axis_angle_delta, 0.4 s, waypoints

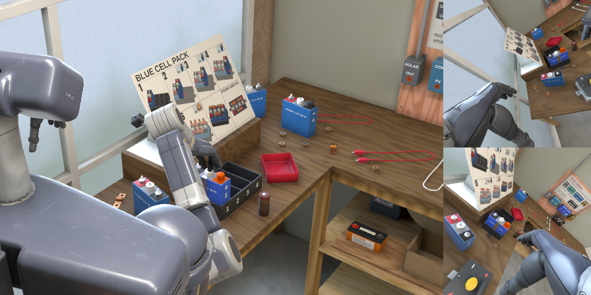R 616 -35 252, 0 0 -100, 97 -25 0, 96, tips 15 -12 123, 21 106 124, 4 106 125, -13 107 122, -28 104 102. L 517 288 359, 0 0 -100, -100 0 0, 96, tips 15 12 123, 21 -106 124, 4 -106 125, -13 -107 122, -28 -104 102. Base. Camera -523 -491 1085, 81 27 -52, 32 -95 1

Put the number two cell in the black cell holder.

right position: 0.1 0.0 0.0; thumb: 0.0 0.0 0.0
left position: 0.1 0.0 0.0; rotation: 0.99 -0.13 -0.01 0.1
base: 5.1 -11.4 11.9
